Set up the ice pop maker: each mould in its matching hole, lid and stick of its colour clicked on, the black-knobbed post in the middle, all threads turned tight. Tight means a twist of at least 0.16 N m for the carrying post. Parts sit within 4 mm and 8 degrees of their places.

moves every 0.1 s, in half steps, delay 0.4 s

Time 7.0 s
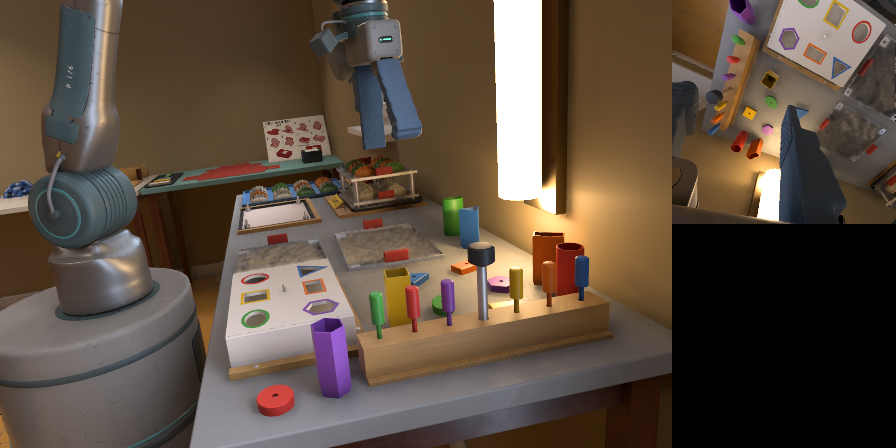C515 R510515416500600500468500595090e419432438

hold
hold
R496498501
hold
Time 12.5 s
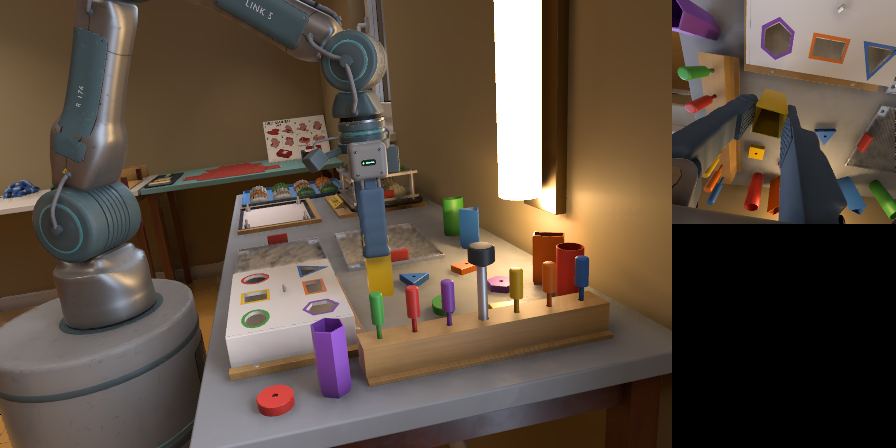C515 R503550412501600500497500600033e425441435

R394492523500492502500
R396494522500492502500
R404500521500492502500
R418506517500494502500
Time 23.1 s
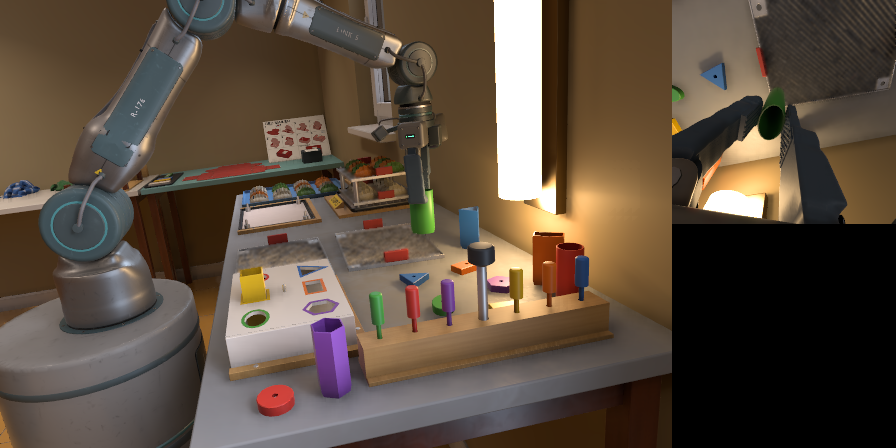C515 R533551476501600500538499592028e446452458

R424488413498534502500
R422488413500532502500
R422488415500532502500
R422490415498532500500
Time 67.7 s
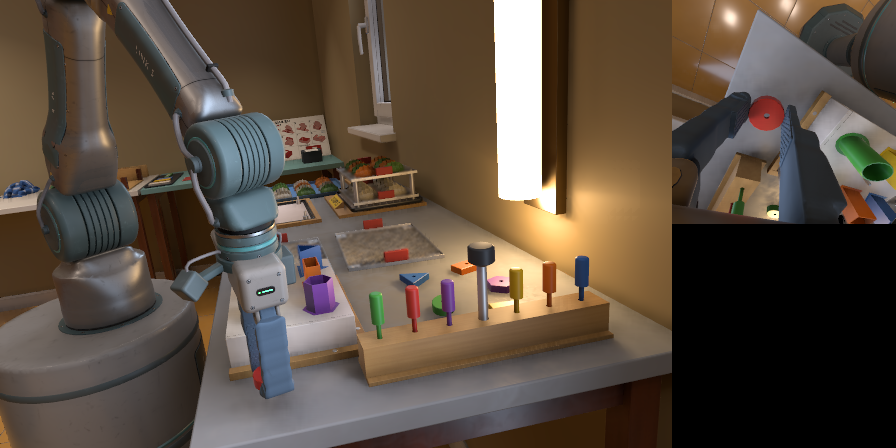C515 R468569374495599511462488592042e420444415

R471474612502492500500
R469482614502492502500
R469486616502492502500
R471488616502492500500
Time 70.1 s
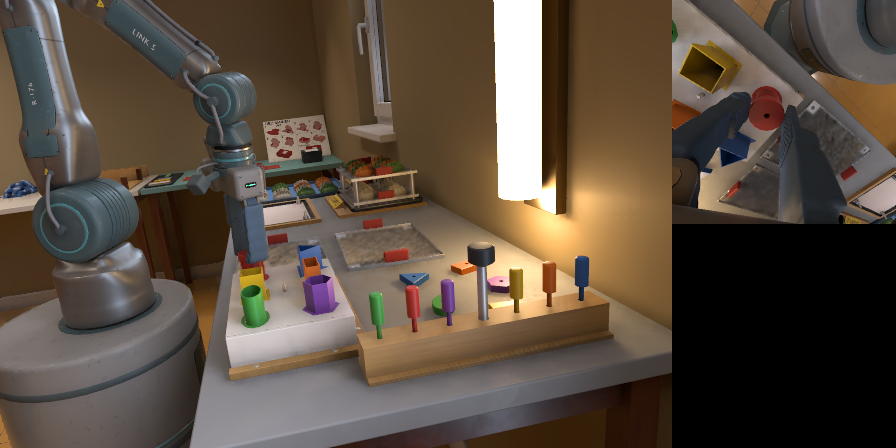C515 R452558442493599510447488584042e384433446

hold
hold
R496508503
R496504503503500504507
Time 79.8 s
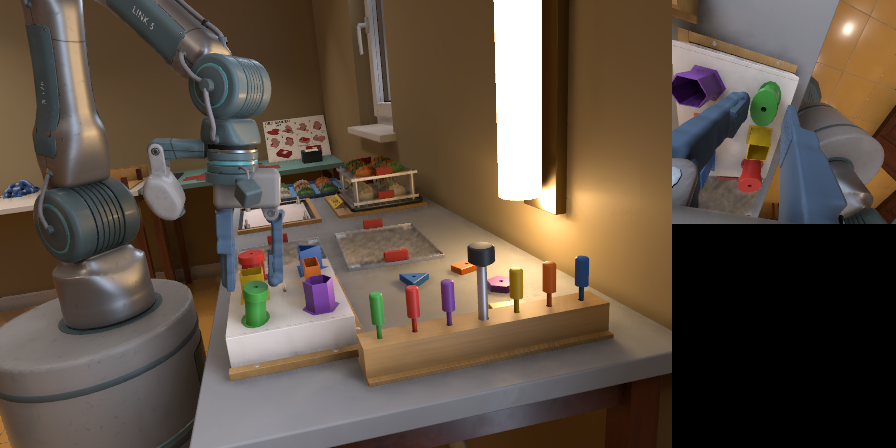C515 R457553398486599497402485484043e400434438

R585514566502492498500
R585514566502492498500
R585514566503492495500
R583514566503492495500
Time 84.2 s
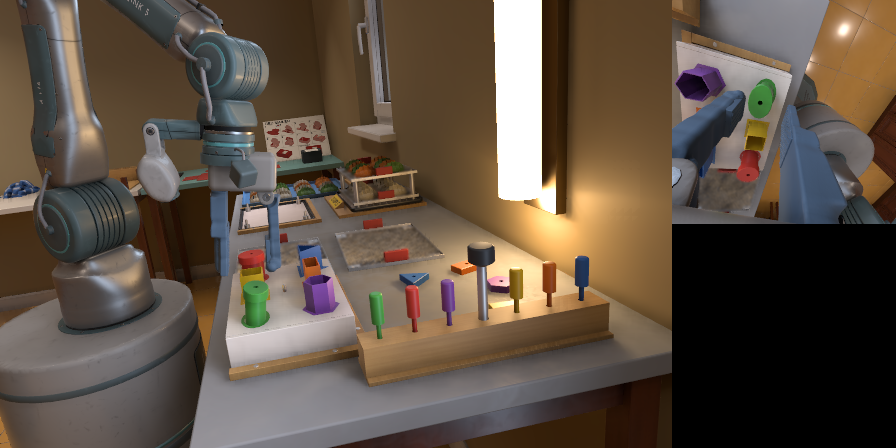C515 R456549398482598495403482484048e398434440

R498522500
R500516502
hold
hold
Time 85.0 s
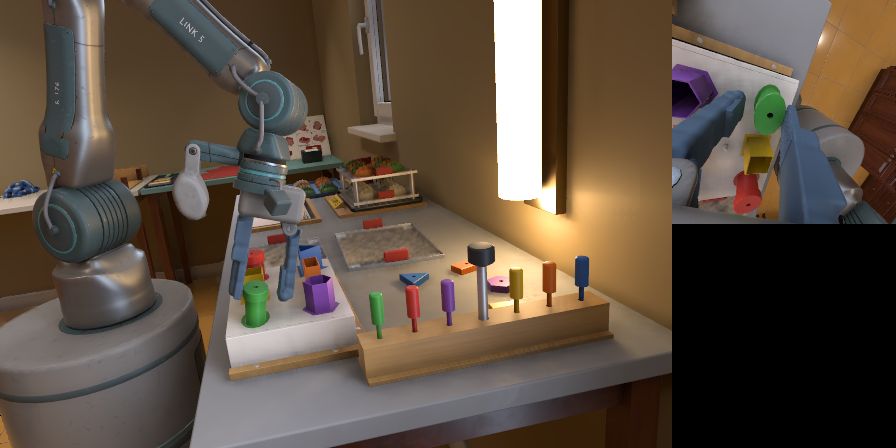C515 R458558398470594485407468483048e411436436

hold
R498498502500500500466
hold
hold
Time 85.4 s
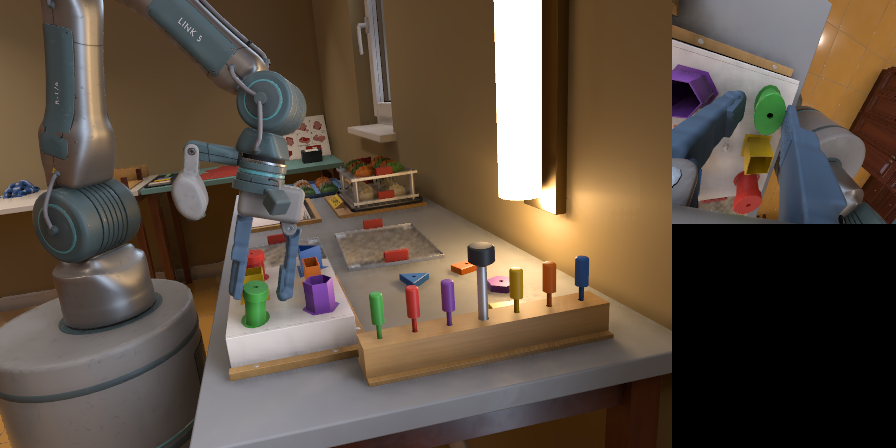C515 R458558398471595485407469483040e410436436

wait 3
R496498499503500495500
R494496499508502489500
R491494497512504484500
R491494497512504484500
R492494499510504486500
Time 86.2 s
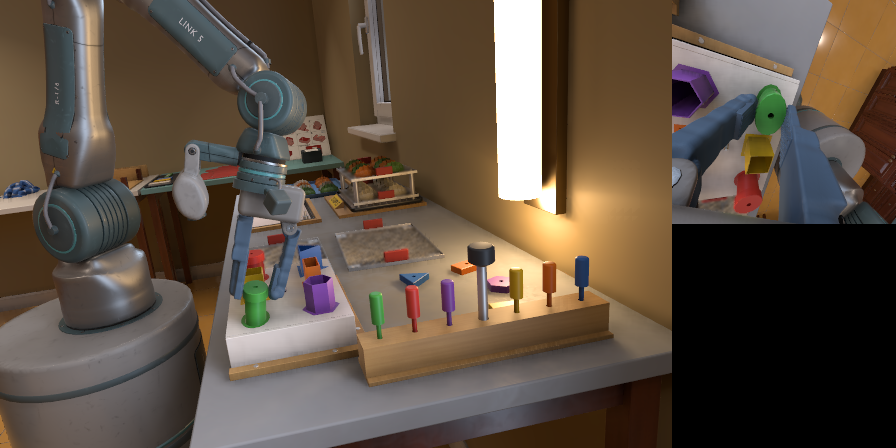C515 R458558398471595485407469483034e410436436

R494496499508502489500
R496500501505502493500
R496502501
R498502502
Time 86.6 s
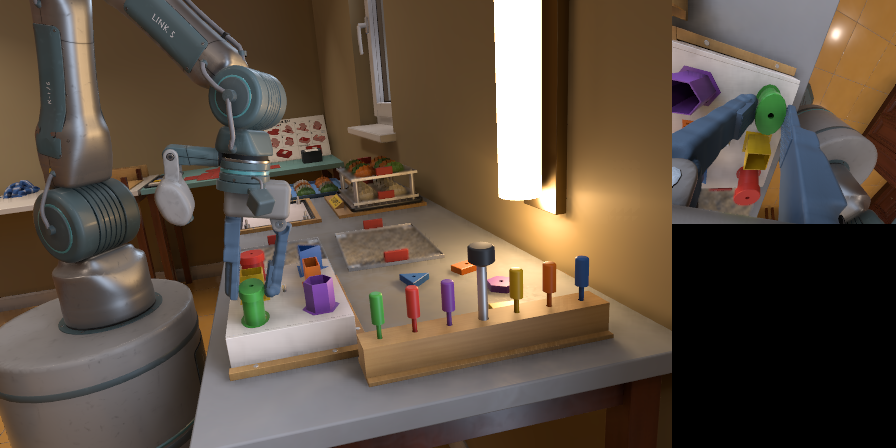C515 R457558398481598493404480483034e405435436

hold
hold
hold
R496498501502500500510
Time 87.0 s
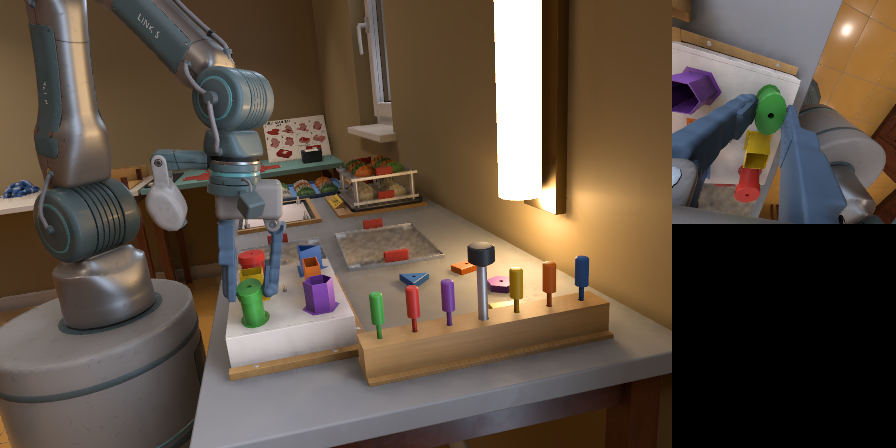C515 R457558397485599497403484484034e403435436

hold
hold
hold
hold
hold
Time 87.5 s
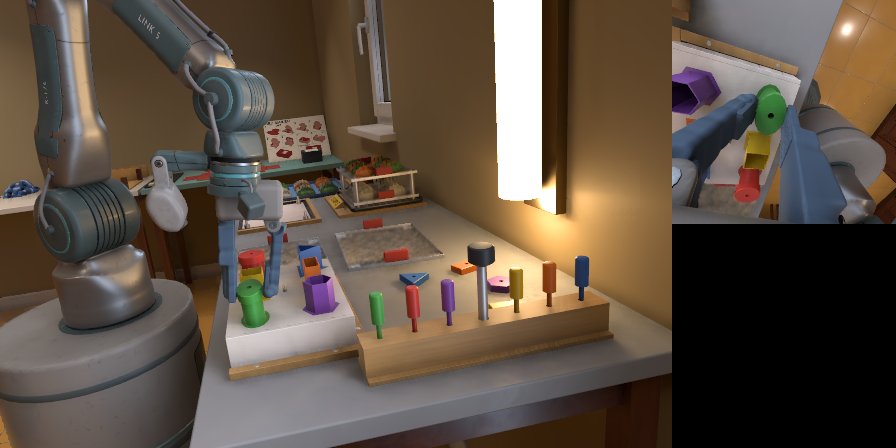C515 R457558397485599497403484484036e403435436

R496484501
R498470502498500498516
R512456514
R533454529500498500500
R560470547502494500500
R578492559502492500500
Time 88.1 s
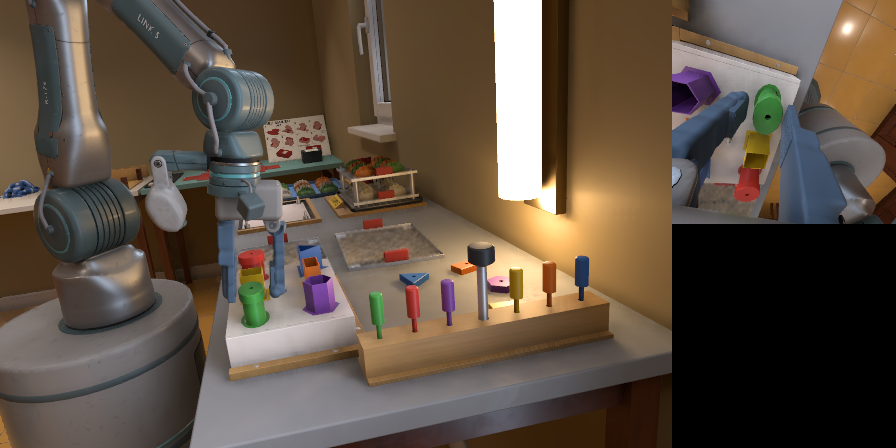C515 R456557397485599498403484484044e403435436

R585506566502492498500
R585510566502492498500
R583514566502492498500
R585514566501494496500
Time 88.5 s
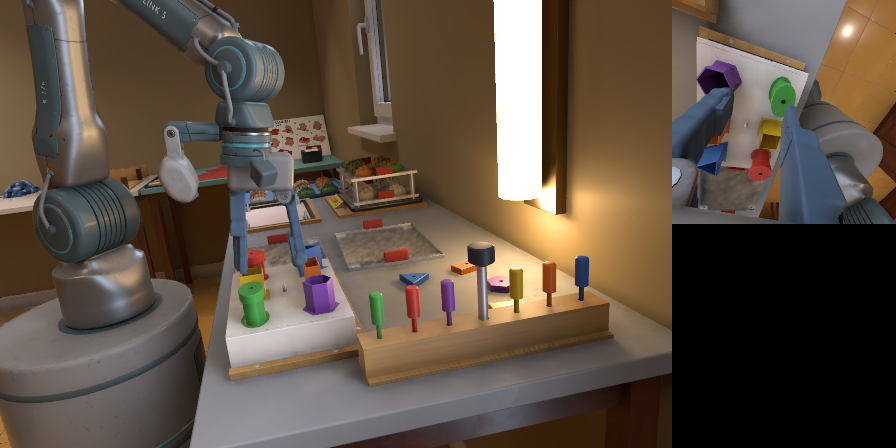C515 R463550402485599497403485482060e401434439

R585514566501494496500
R585514566501492496500
R585516566502492498500
R585518566502492498500
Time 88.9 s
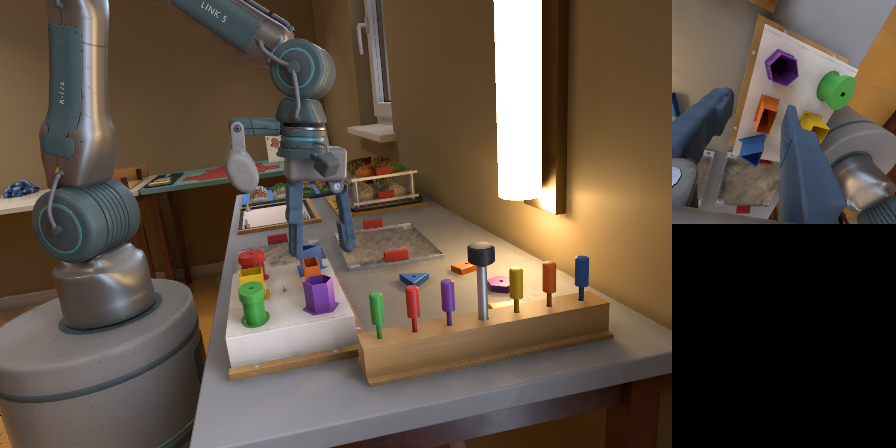C515 R481552415486599496404485476060e413437439

R583522562501492496500
R576530557501492496500
R562540547
R546548535502498498500
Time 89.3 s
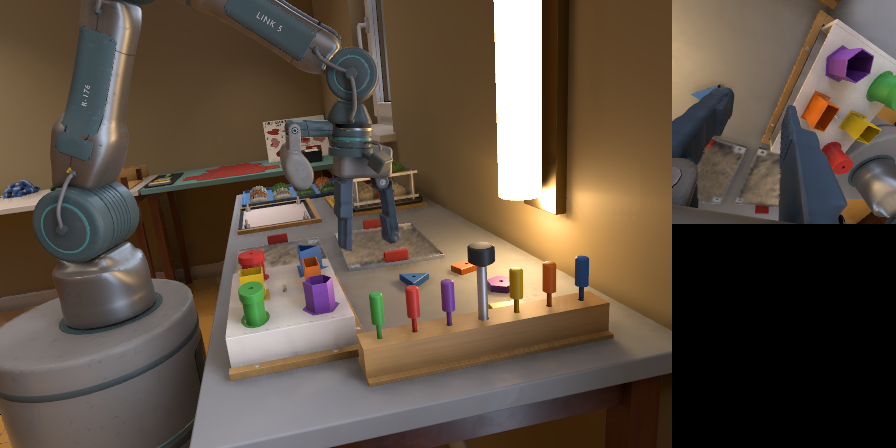C515 R499555429487599495405486471060e427441441

R526546522
R509536509
R500518502
R498506500
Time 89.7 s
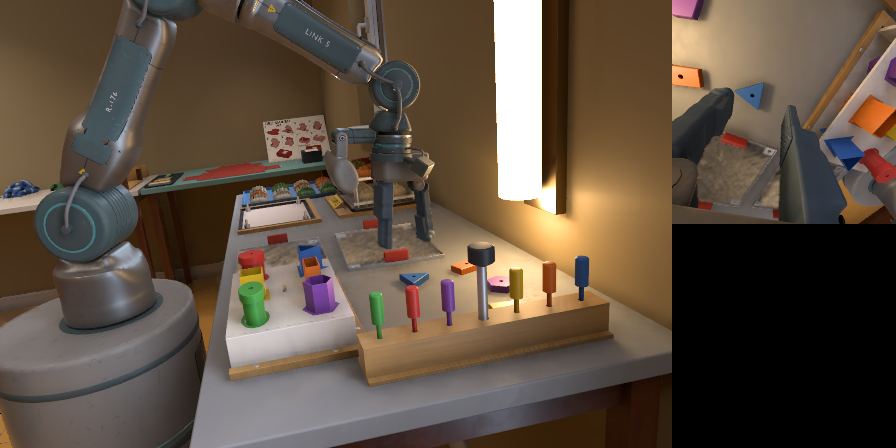C515 R514561440488599495407487467060e440448445

hold
hold
R500510502
R502524502
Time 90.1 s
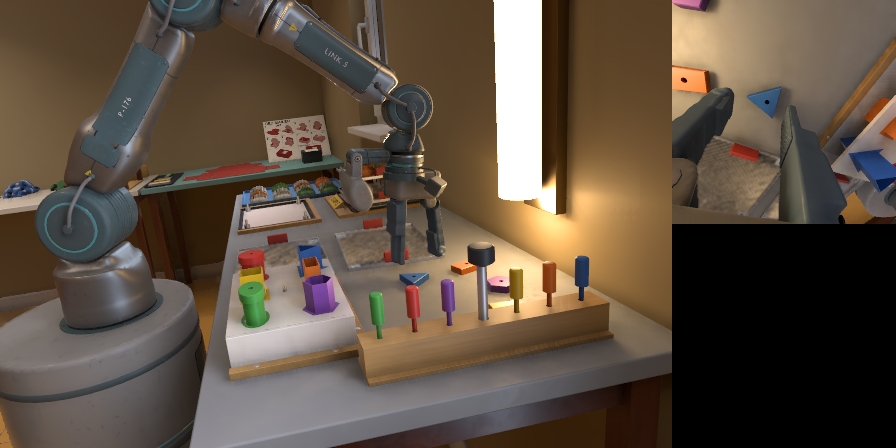C515 R518569443489599496407488466060e446452446

R502538502500498500500
R502540502
R502532502
R502520502
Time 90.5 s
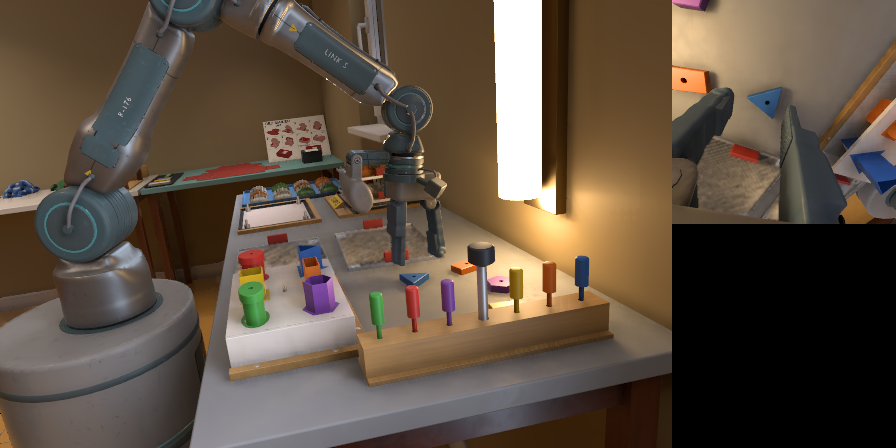C515 R518570443489599496407488466060e447452446

R500508502
hold
hold
R498498500500500500460
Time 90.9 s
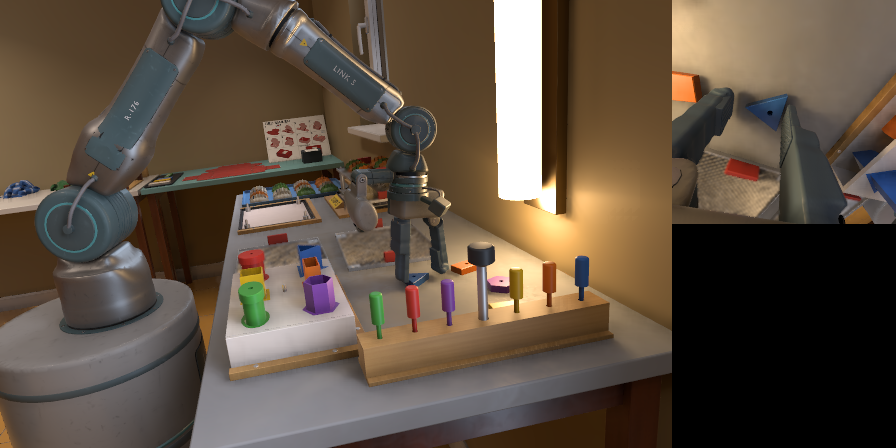C515 R519578443489599496407488466060e451456446

R498498500500500500460
R498498500500500498460
R496498501500500498460
R496494501500500500490
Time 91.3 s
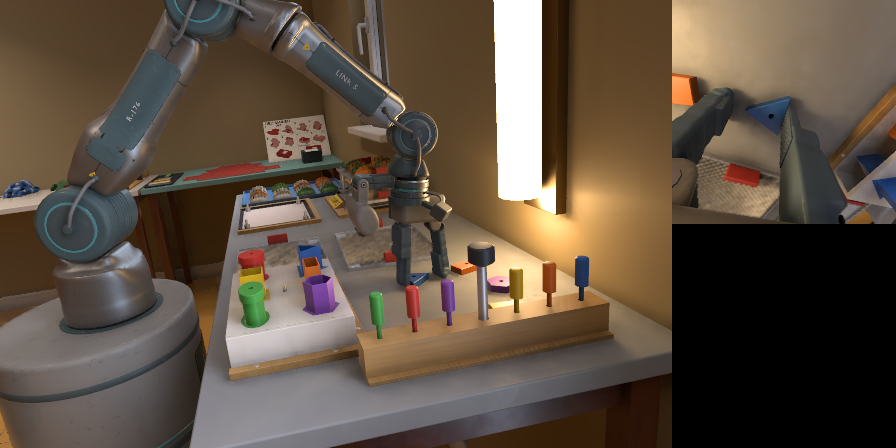C515 R520579443489599496407488466060e452456446

R496482501500500500490
R494464501500500500490
R478440499
R459424498500502500500
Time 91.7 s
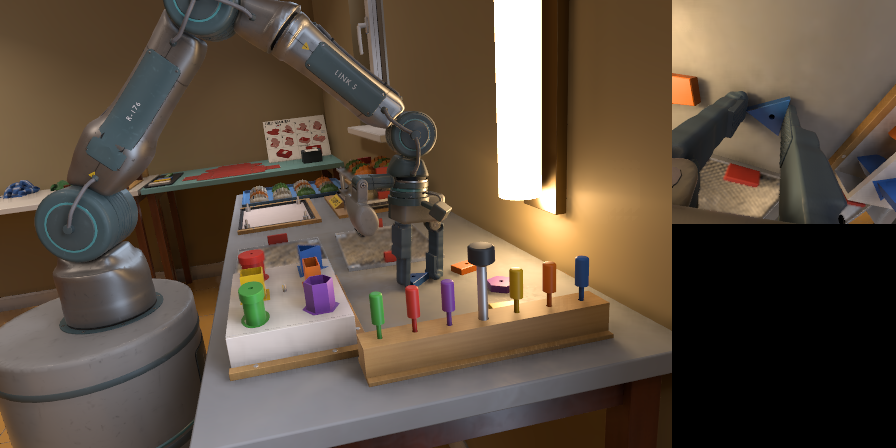C515 R520579443490599496407489466045e452456446

R435422496500506500500
R418432495500512502500
R406444492500514502500
R402452493498514502500
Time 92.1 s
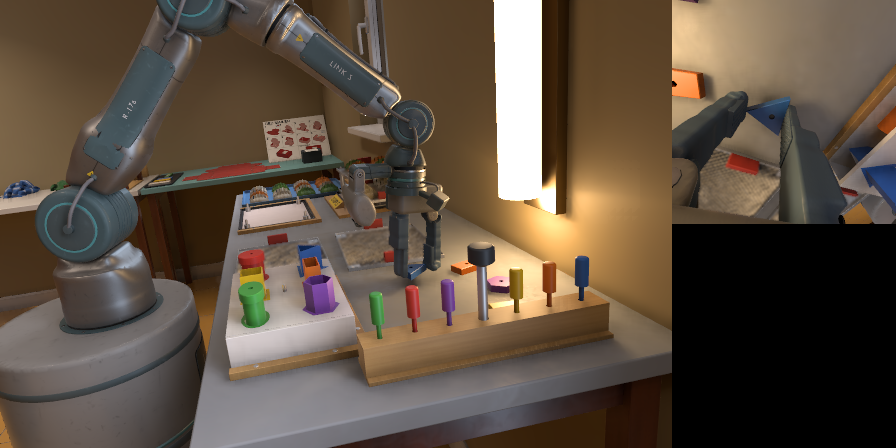C515 R518573443490599496407489465045e448453446

R396458494498512502500
R396462494500512502500
R402468493500512502500
R412478493500512502500
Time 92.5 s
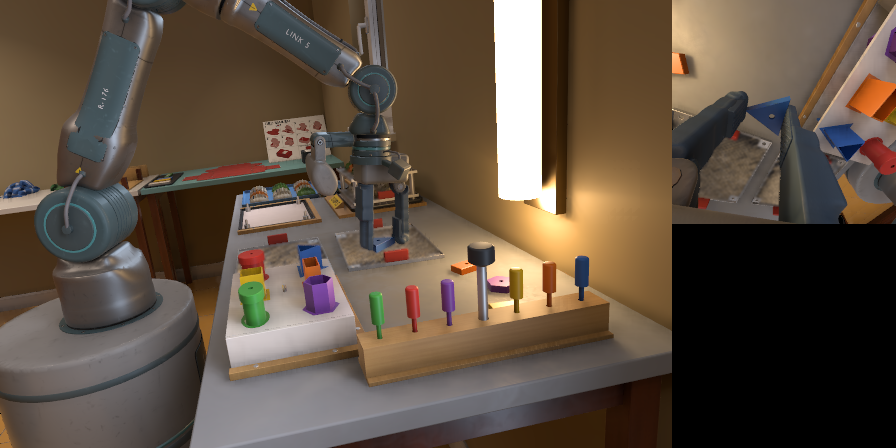C515 R503559442490599497405489472045e430443445

R435494496
R459506496
R482508499
hold
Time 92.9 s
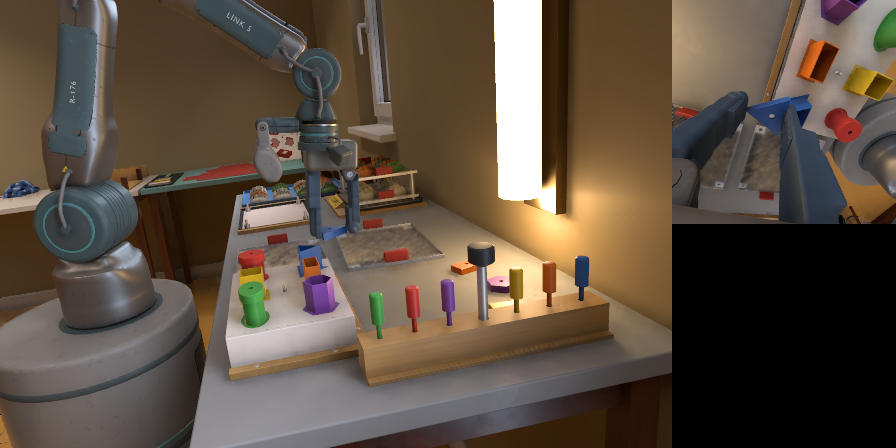C515 R483552441490599497403489480045e410436445

hold
hold
R500508500
R502518500
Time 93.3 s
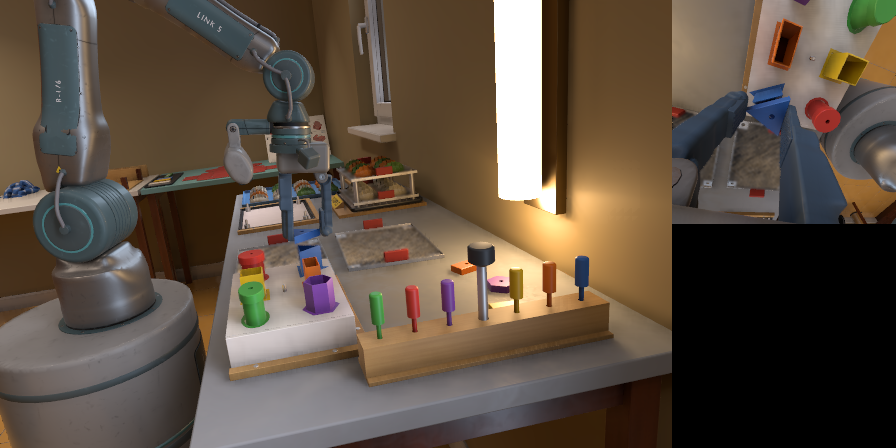C515 R473552440489599498402488483045e403434445

R502520500500502500500
R500516500
R498514500
R498514500
R498516500
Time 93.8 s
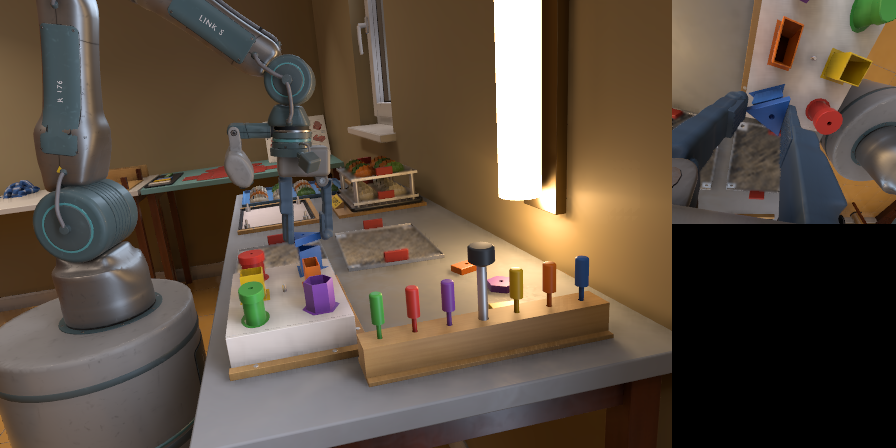C515 R474554440488599498402488483045e405434445

R496518501
hold
R496516501
hold
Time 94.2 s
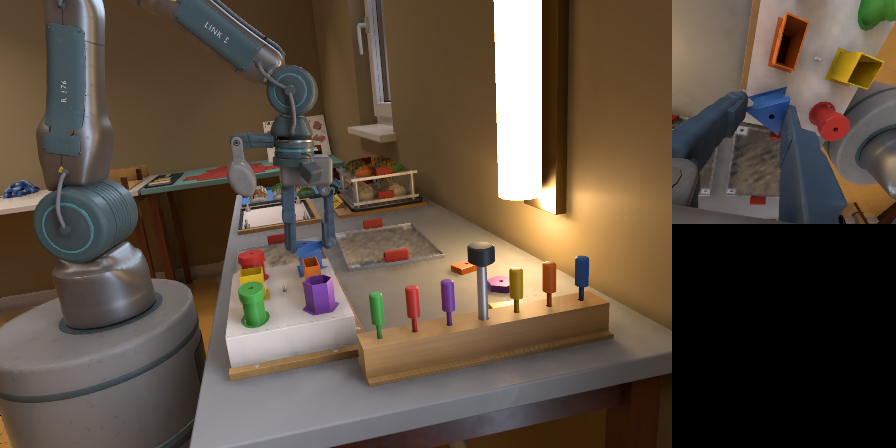C515 R474558440488599498402488484045e407435445

hold
R496510501
R496504501498500502507
R496502501
R496500499498500502510
R496498499
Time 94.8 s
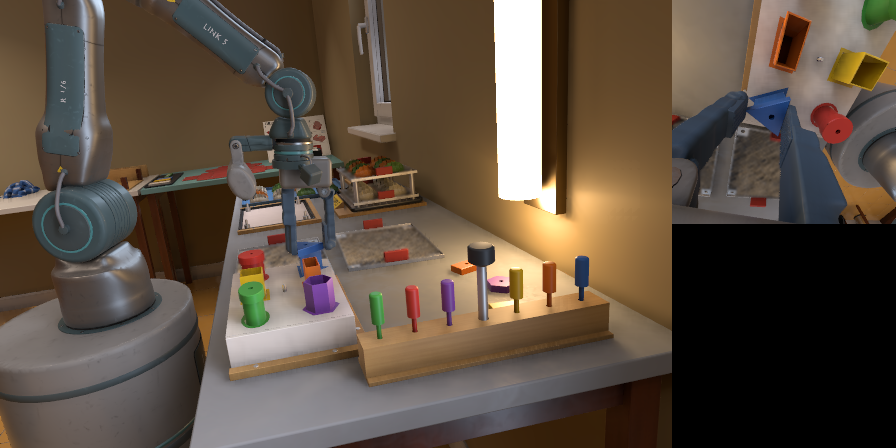C515 R474558440490599498402490484045e407435445

R496494501500500502500
R494484501
R498472498
R513458490
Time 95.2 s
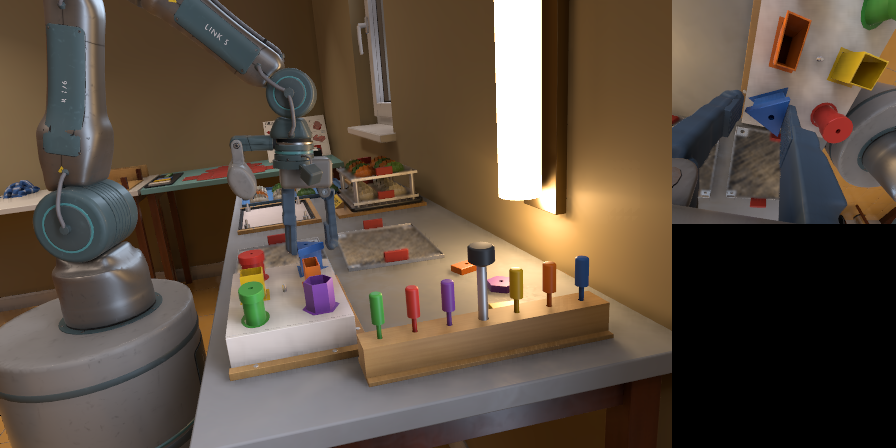C515 R474558440489599497402489484055e407435445

R534454483
R564472470498502500500
R583498459494504499500
R594516453492504499500
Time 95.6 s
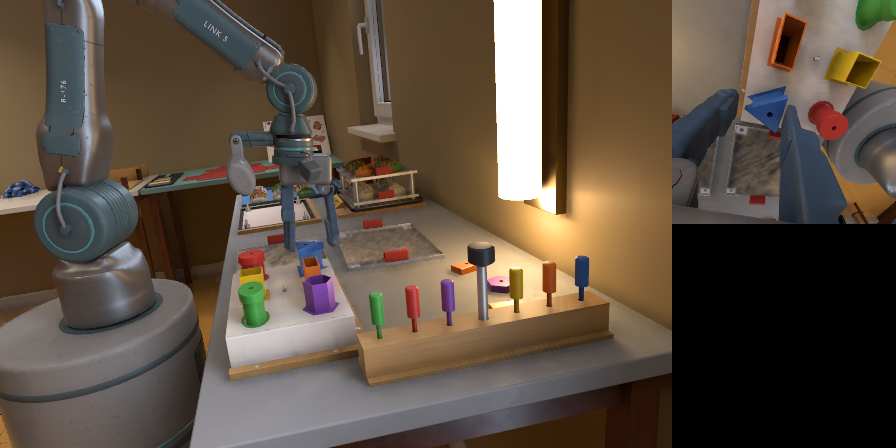C515 R474556440488599498402488484055e406435445

R592520453494502499500
R592520453494504499500
R590520454494504499500
R592522455493504497500
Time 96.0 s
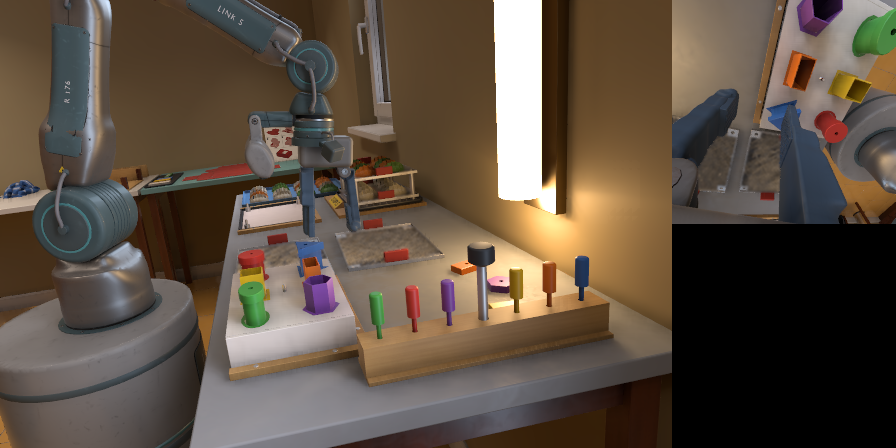C515 R485550434488599496402488486055e413436443

R592522453493502497500
R592522453493502497500
R592522455493504497500
R592524455493504497500
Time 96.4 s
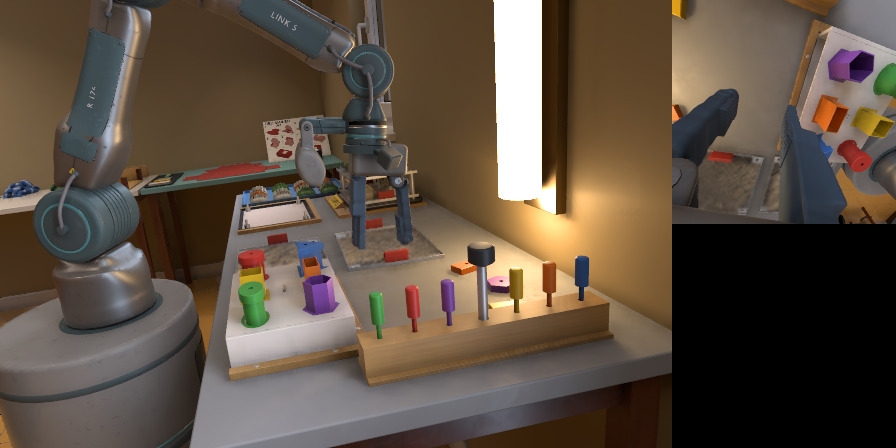C515 R504555424487599493402487489055e431443440

R590524456493504497500
R581526459494502499500
R568526467494502499500
R547526478
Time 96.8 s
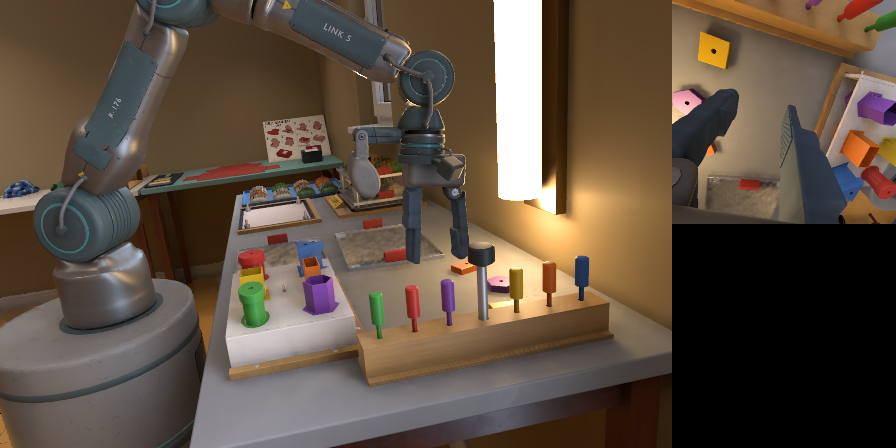C515 R524560415488599489401487491055e448454436

R528522487
R511512494
hold
R496498501500500498500
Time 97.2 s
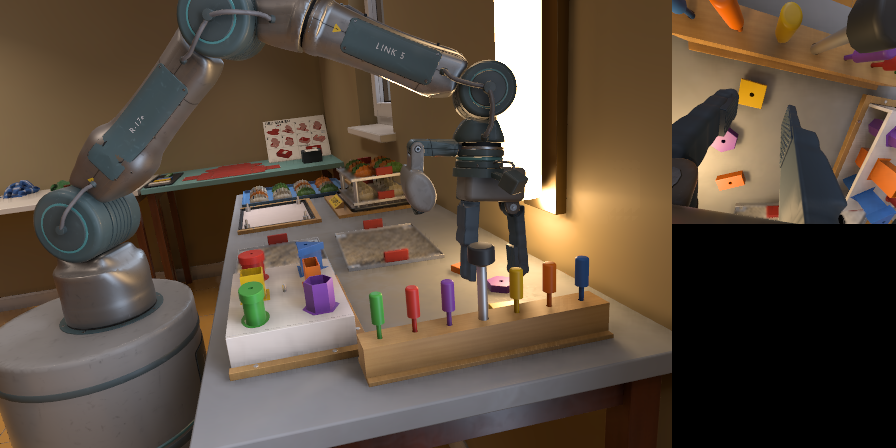C515 R541565406487598486401486494055e462467432

hold
hold
R498510502
R500524502
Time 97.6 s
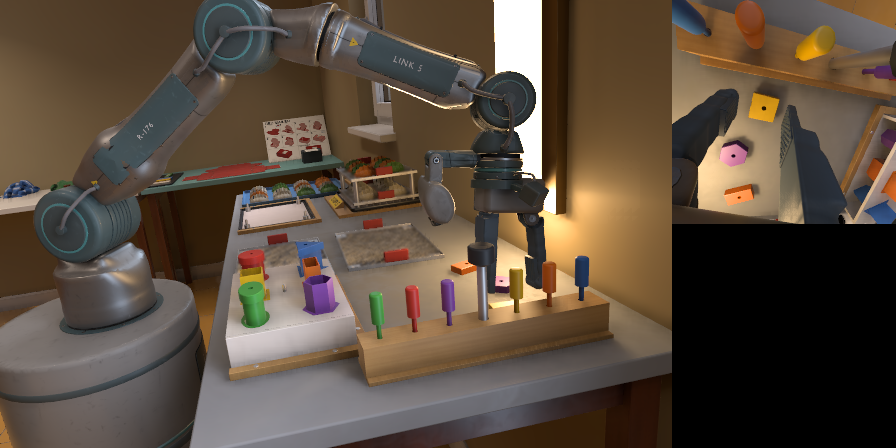C515 R545569404488598485401487494055e465472431

R500536500
R500536500
R500530500
R500520502
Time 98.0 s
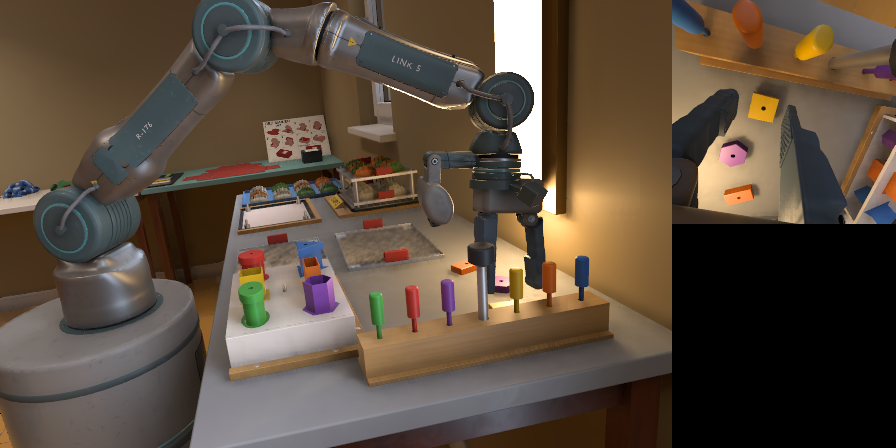C515 R545569404488598485401487494055e465471431

R500508502
hold
hold
R498496500500500500460
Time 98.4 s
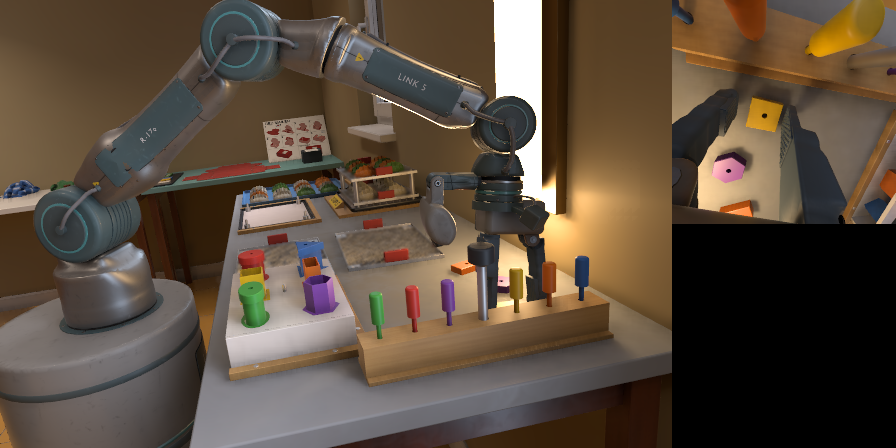C515 R545577404488598485401487494055e468475430

R498496500500500500460
R498498500500500500460
R496498503500500498461
R496494503
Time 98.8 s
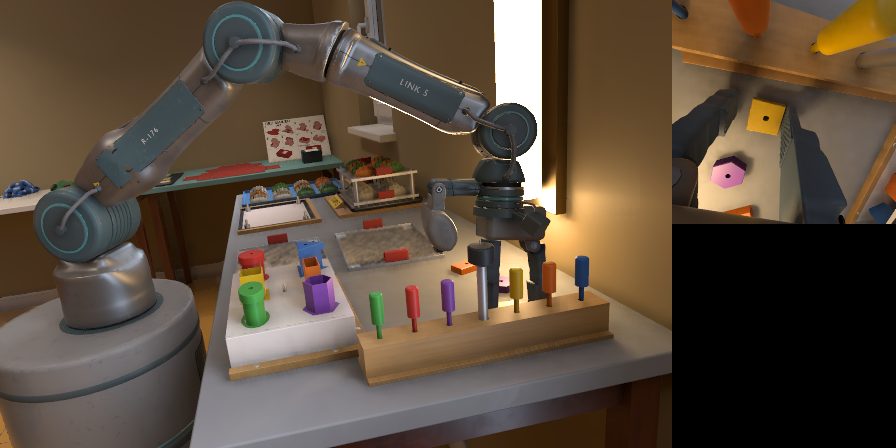C515 R546578404488598485401487494055e468475430

R496480503500500500500
R494462501
R482438503
R462422504
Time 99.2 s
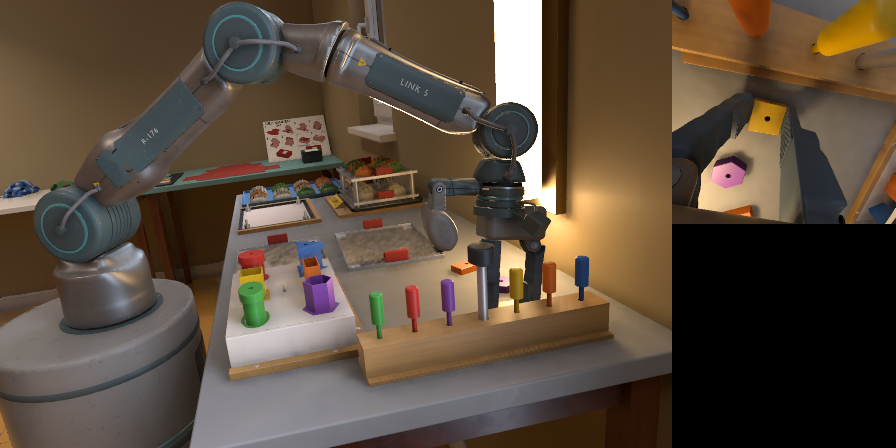C515 R546578404488598485401487494039e468475430

R436420508500498500500
R415434511500496500500
R401452513500496502500
R393466513500496502500
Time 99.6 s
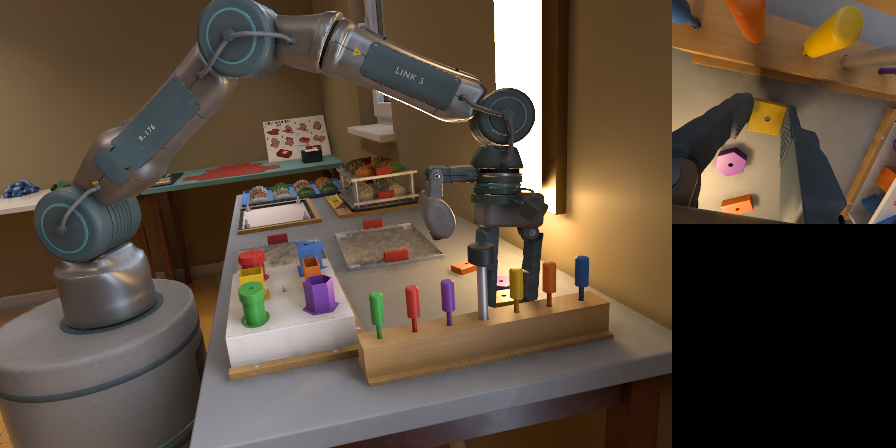C515 R544572405488598485401487494039e465472431

R391476513
R389480513500498502500
R389480515500496502500
R389480515
